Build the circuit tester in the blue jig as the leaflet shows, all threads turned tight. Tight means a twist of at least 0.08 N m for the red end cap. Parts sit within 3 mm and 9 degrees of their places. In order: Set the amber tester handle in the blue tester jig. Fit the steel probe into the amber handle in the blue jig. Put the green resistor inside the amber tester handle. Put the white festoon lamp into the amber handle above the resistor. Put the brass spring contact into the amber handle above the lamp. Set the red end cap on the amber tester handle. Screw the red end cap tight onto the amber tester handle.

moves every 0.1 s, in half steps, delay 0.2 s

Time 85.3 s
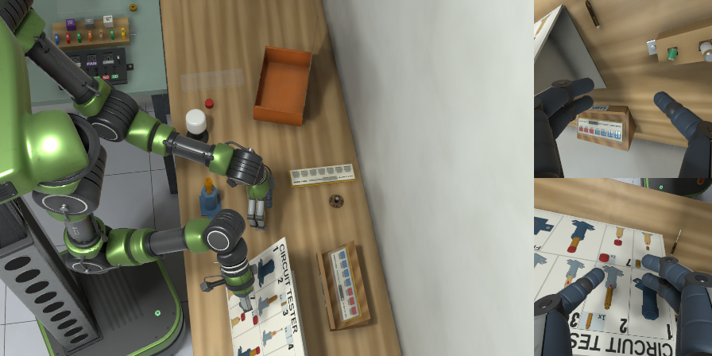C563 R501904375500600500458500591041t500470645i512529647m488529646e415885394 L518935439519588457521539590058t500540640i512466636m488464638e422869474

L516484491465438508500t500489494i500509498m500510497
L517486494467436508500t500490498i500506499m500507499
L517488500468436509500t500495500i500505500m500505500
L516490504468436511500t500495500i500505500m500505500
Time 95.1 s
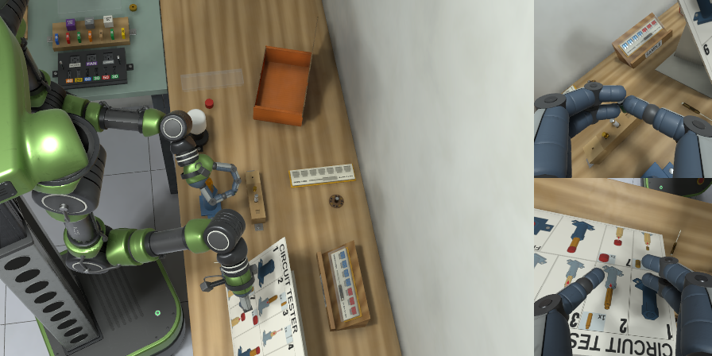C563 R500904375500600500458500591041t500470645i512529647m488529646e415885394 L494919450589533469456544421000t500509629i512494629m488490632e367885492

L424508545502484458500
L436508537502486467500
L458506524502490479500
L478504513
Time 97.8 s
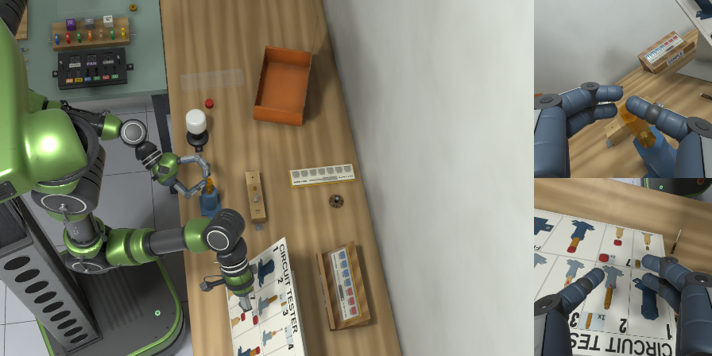C563 R500904375500600500458500591041t500470645i512529647m488529646e415885394 L479923459598508479478555419009t500513629i512490629m488486632e347882494

Lt500501500
hold
hold
hold
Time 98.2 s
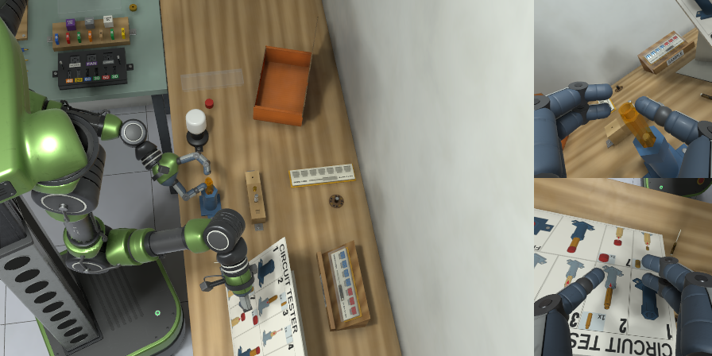C563 R500904375500600500458500591041t500470645i512529647m488529646e415885394 L479923459598508479478555419023t500521629i512481630m488480631e347882494

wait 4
L498490499
L498480499
L498468499
L497462501
L497466501
L497474501
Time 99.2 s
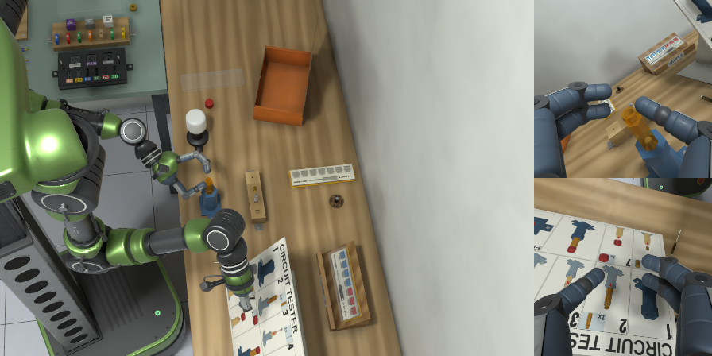C563 R500904375500600500458500591041t500470645i512529647m488529646e415885394 L479920459598508479478555419023t500521629i512481630m488480631e346882494

L498484499
hold
hold
hold
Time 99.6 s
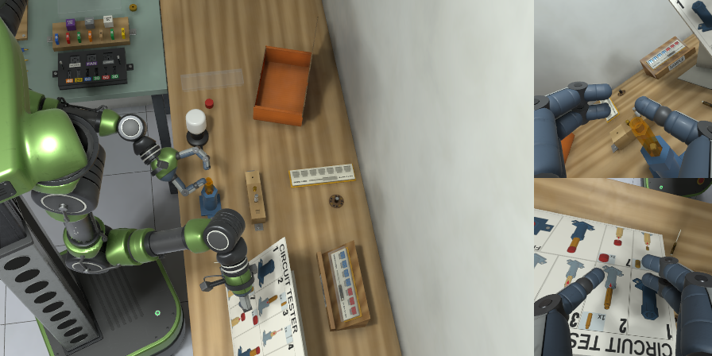C563 R500904375500600500458500591041t500470645i512529647m488529646e415885394 L479916459597508479478555419023t500521629i512481630m488480631e345882494

hold
Lt500502503i500498503m500498502
Lt500514512i500487512m500487511
Lt500534517i500467517m500467517
Lt500545512i500459513m500458513
Lt500538504i500464505m500464505
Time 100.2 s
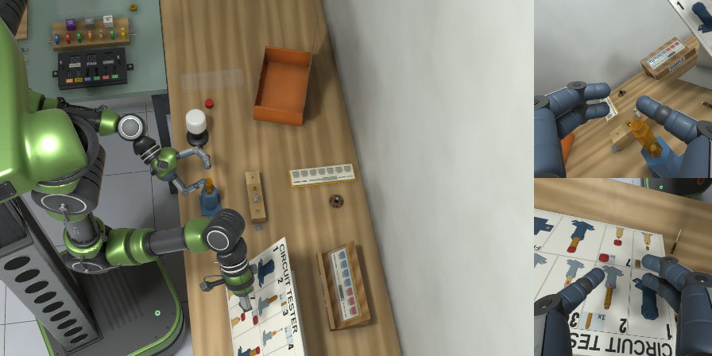C563 R500904375500600500458500591041t500470645i512529647m488529646e415885394 L479916459597508479478555419040t500529638i512472639m488472639e345882494

Lt500521499
Lt500509499i500488498m500488498
hold
Li500496499
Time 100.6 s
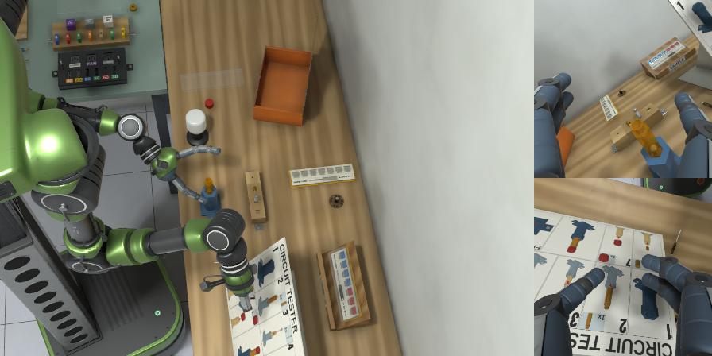C563 R500904375500600500458500591041t500470645i512529647m488529646e415885394 L479916459598508479478555419125t500573646i512431648m488431648e345882494

L500488500503502497500t500491500i500508500m500508500
L504472500510506495500t500488500i500511500m500511500
L511460500521512489500t500490499i500511499m500511499
L517460500534518485500t500491499i500510499m500510499
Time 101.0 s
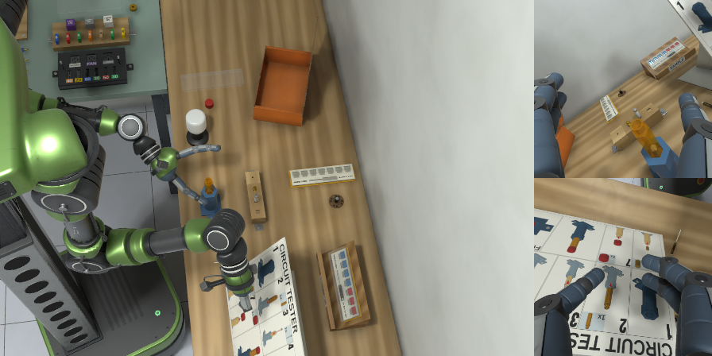C563 R500904375500600500458500591041t500470645i512529647m488529646e415885394 L479915459597507479478556420121t500570647i512432647m488432647e345882494

L523466501542524480500t500490500i500511500m500511500
L526474500547528480500t500489500i500512500m500512500
L525478497549530479500t500489500i500512500m500512500
L523480496549530480500t500489500i500511500m500512500
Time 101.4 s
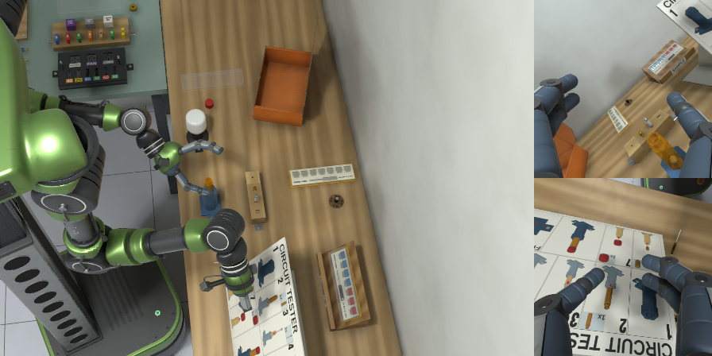C563 R500904375500600500458500591041t500470645i512529647m488529646e415885394 L482909459595504469476572434094t500556646i512446647m488446647e349883493

L523482496549530480500t500489500i500512500m500512500
L521486495549530480500t500489500i500512500m500512500
L519490495549532480500t500488500i500512500m500512500
L517494494548532482500t500488500i500512500m500512500
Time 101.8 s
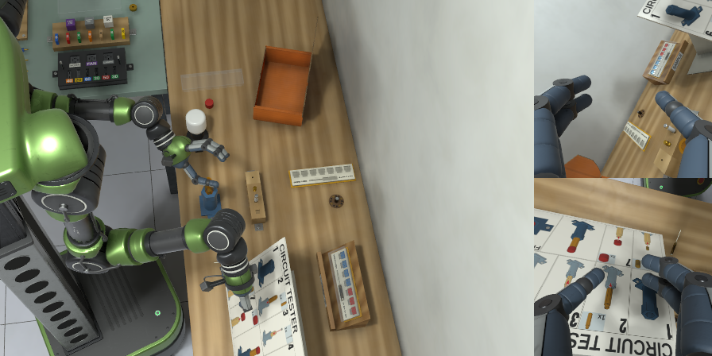C563 R500904375500600500458500591041t500470645i512529647m488529646e415885394 L487906458589504454476589461066t500543646i512460647m488461647e356884492

L517498494548534482500t500488500i500512500m500512500
L517500494547534484500t500494500i500505500m500505500
L517506496547534484500t500494500i500505500m500504500
L515510495548534487500t500496499i500503499m500503499
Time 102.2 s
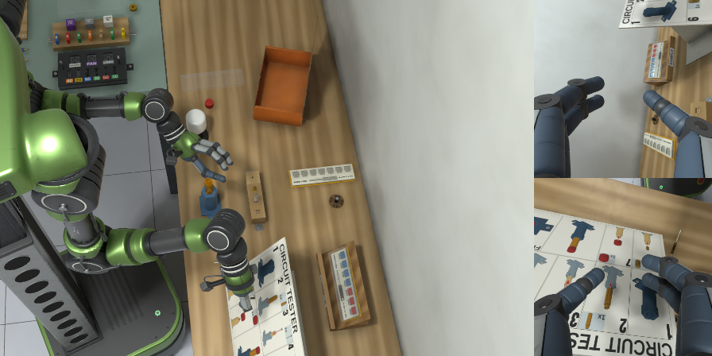C563 R500904375500600500458500591041t500470645i512529647m488529646e415885394 L490905456579509440482598491037t500529646i512474647m488475647e363885491

L515514495548534487500t500493498i500505499m500505499
L515518495548536487500t500498500i500501500m500501500
L515522495548536487500t500496499i500503499m500502499
L513526494547536489500t500502501i500499501m500499501
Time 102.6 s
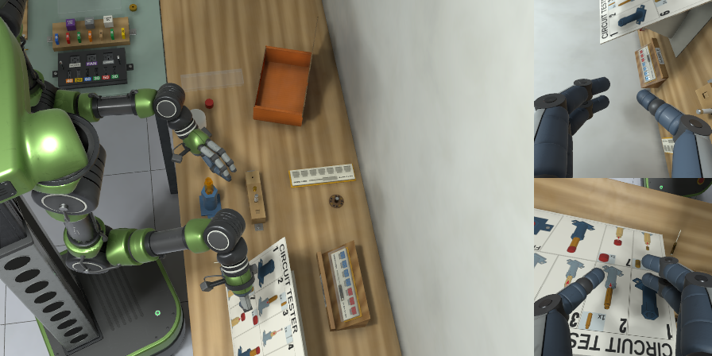C563 R501904375500600500458500591041t500470645i512529647m488529646e415885394 L492907455567521429491597521027t500522645i512478646m488479646e371886491

L512528496547536490500
L514532497547536490500
L515536500546538492500t500501500
L515538500548538493500
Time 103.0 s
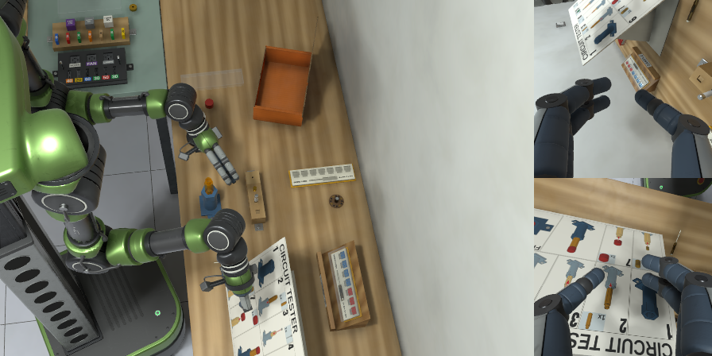C563 R501904375500600500458500591041t500470645i512529647m488529646e415885394 L495912454554537424505588547029t500523645i512478647m488478647e379885491

L515538500548538493500
L514542501548536493500
L516544502549536496500
L516544504548536498500
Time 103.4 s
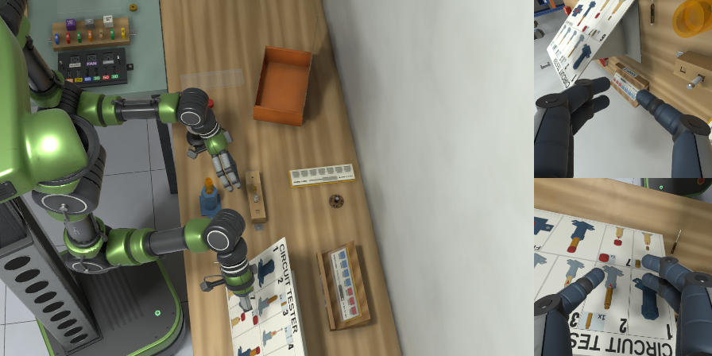C563 R501904375500600500458500591041t500470645i512529647m488529646e415885394 L497919454539555426521573566029t500524645i512478647m488478647e387884490

L517544505548536498500
L517544505549536500500
L521544506549536500500
L520542508549536502500
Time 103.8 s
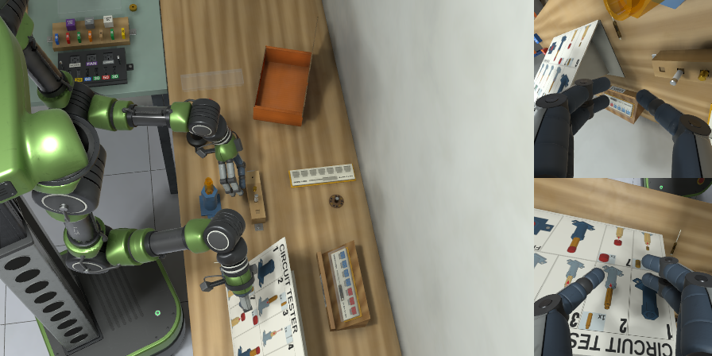C563 R501904375500600500458500591041t500470645i512529647m488529646e415885394 L500927455526574437537552577029t500524645i512478647m488478647e395883488

L522542509549536502500
L522538509550534505500
L524534510550534505500
L525530512552534505500
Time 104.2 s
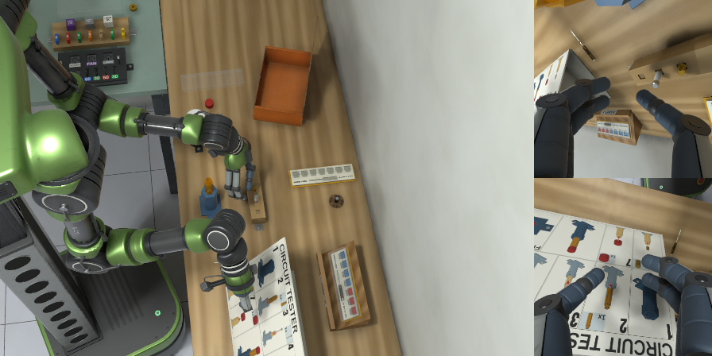C563 R501904375500600500458500591041t500470645i512529647m488529646e415885394 L504935457514589456553531579029t500524645i512478647m488478647e403880484

L526526510552534505500
L526522510551532507500
L522526509545526507500
L514538508530518505500
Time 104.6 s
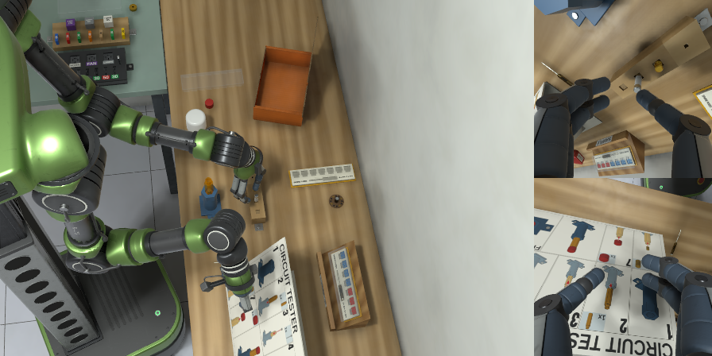C563 R501904375500600500458500591041t500470645i512529647m488529646e415885394 L508941459504598482567511573029t500524645i512478647m488478647e412875479

L507540505518510503500
L501528503
hold
hold
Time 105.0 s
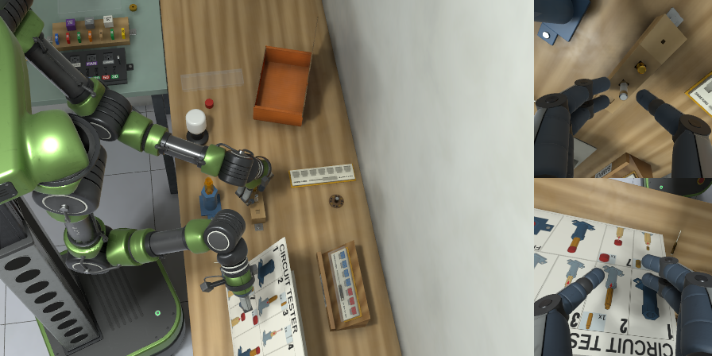C563 R501904375500600500458500591041t500470645i512529647m488529646e415885394 L511947461500600499574501567029t500524645i512478647m488478647e418872476

hold
hold
Lt500497502i500497500m500503501
hold
Lt500497501i500496500
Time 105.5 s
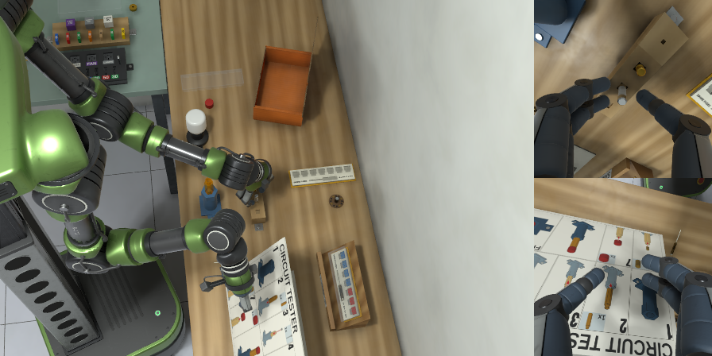C563 R500904375500600500458500591041t500470645i512529647m488529646e415885394 L511948460500600500574500567029t500524645i512477647m488478647e418872476

Lt500494499i500496499m500504500
Lt500494499i500496500m500504500
Lt500494499i500496500m500504500
Lt500494499i500495500m500505499
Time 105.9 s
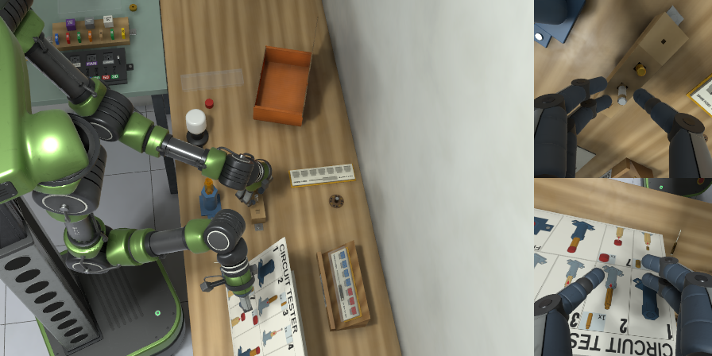C563 R501904375500600500458500591041t500470645i512529647m488529646e415885394 L511948460500600500574500567024t500518647i512473647m488482648e418872476

Lt500495499m500505499
Lm500505499
Lm500504499
hold
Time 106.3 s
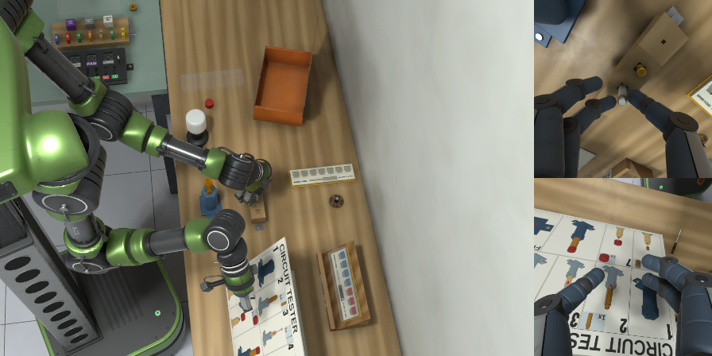C563 R501904375500600500458500591041t500470645i512529647m488529646e415885394 L511948460500600500574500567017t500512645i512468647m488487647e418872476

Lt500499500m500504499
Lt500498500m500504499
Lm500504499
L496484500t500497500m500504499
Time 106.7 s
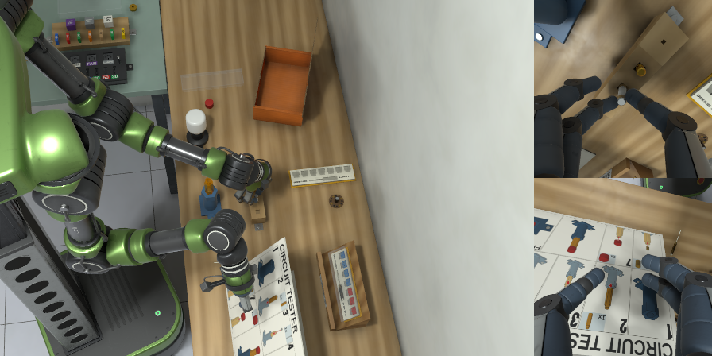C563 R501904375500600500458500591041t500470645i512529647m488529646e415885394 L511948460500600500574500567016t500512646i512468647m488489647e418872476

L493458502t500496500
L482430502t500496499m500505499
L463408502
L441398503500498500500
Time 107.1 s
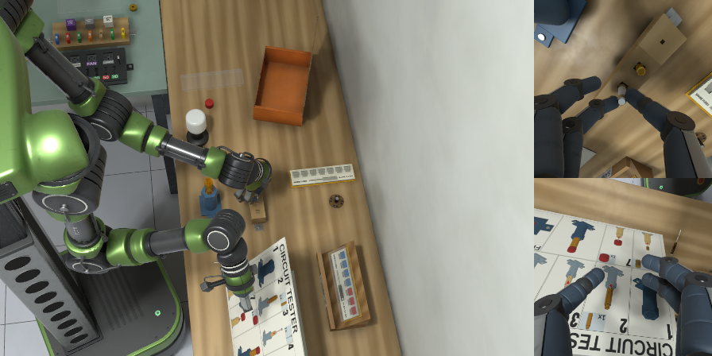C563 R501904375500600500458500591041t500470645i512529647m488529646e415885394 L510944461500600500574500567015t500510646i512468647m488489647e416873476

L422398501
L411404503
L402410502500498500500
L402422502
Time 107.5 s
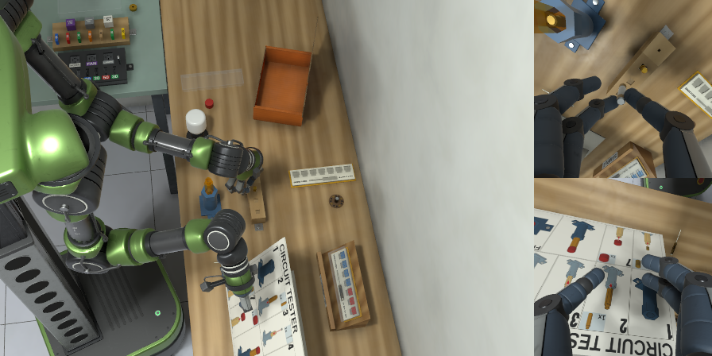C563 R500904375500600500458500591041t500470645i512529647m488529646e415885394 L501928461500600500574500567015t500510646i512468647m488489648e405878479

L407434502
L415452503501498503500
L428474502
L445490502
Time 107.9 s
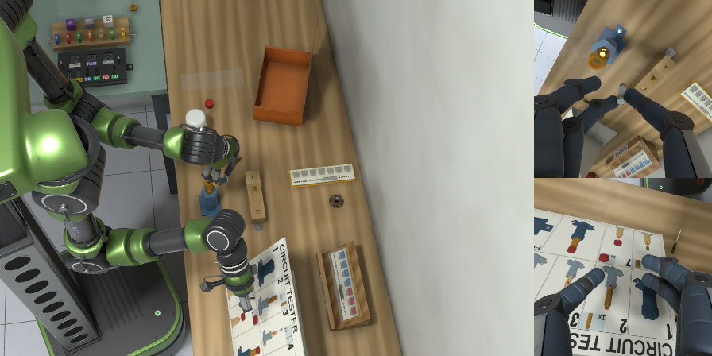C563 R500904375500600500458500591041t500470645i512529647m488529646e415885394 L486916461501600500573500568015t500510646i512467647m488489648e394882482

hold
hold
hold
hold
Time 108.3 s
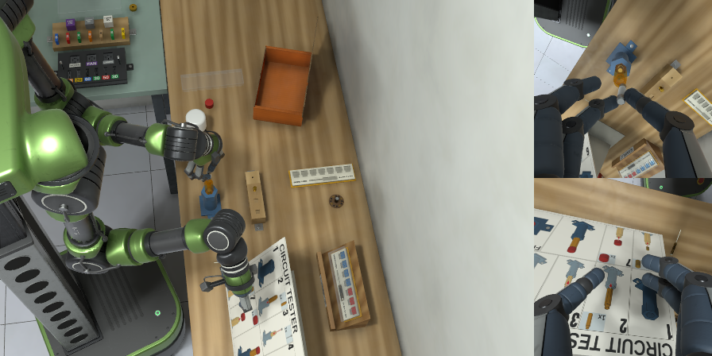C563 R500904375500600500458500591041t500470645i512529647m488529646e415885394 L478914461500600500573500568015t500510646i512468647m488489648e390883483

L497504501494498504500
L499510502489498506500
L499512502
L499514502
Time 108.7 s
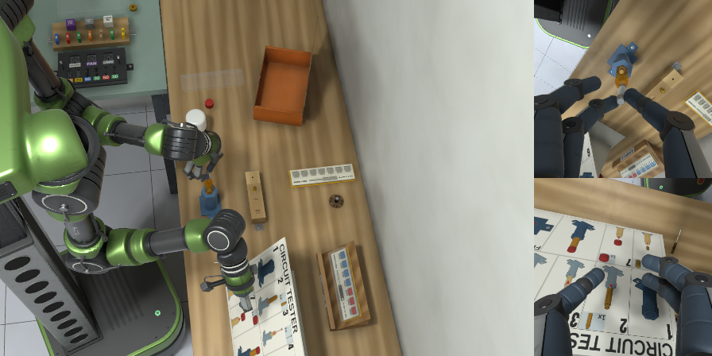C563 R501904375500600500458500591041t500470645i512529647m488529646e415885394 L478914461499600499573502569015t500510646i512468647m488489648e390883483

L497516501497500501500
L496520500
L496522500
L498522499
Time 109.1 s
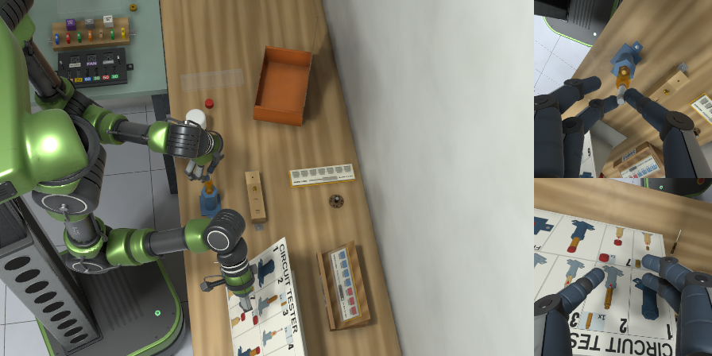C563 R501904375500600500458500591041t500470645i512529647m488529646e415885394 L478917461497600495572506569015t500510646i512468647m488489648e390883484

L498516499
hold
hold
hold
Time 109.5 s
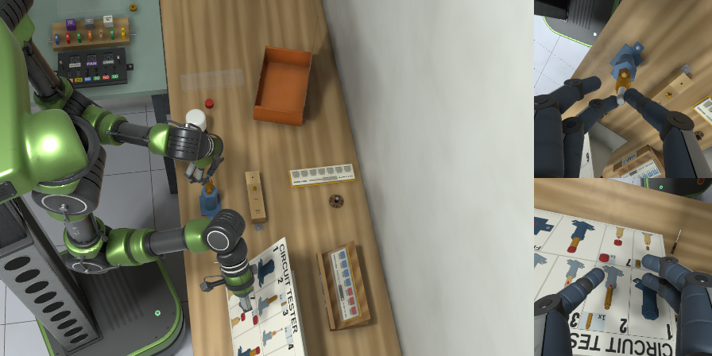C563 R500904375500600500458500591041t500470645i512529647m488529646e415885394 L478920461497600495572506569015t500510646i512468647m488489648e390883484

hold
Lt500501500m500501500
L497498501t500501500m500501500
Lt500501500i500498500m500499500
